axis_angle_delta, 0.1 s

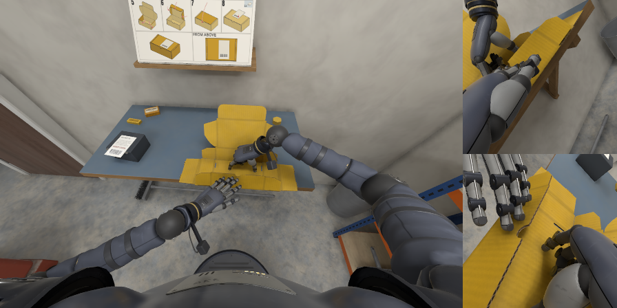R 487 -46 865, 1 0 -100, 9 100 0, 63, tips 16 -7 124, 16 100 125, 6 43 74, -10 40 66, -22 39 60. L 341 33 841, 25 -25 -93, -66 66 -36, 28, tips 56 -104 74, 26 -141 101, 0 -152 102, -18 -145 96, -40 -123 85. Base. Head 0 52. Camera 121 0 1432, 62 0 -79, 0 -100 0

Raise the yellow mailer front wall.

right position: -0.2 -0.3 -1.8; rotation: -0.07 0.96 0.27 0.6; gripper: 4.8; thumb: 0.0 1.4 0.2; index: 0.1 -0.7 0.2; middle: 0.0 0.0 0.0; ring: 0.0 0.0 0.0; little: 0.0 0.0 0.0
left position: -2.1 0.9 0.6; rotation: 0.33 0.67 -0.67 1.5; gripper: 2.7; thumb: 0.0 0.0 0.0; index: 0.0 0.1 0.0; middle: 0.3 -0.1 0.0; ring: 0.0 0.2 0.3; little: 0.0 0.0 0.0
base: 0.0 0.0 0.0
head: 0.1 0.0
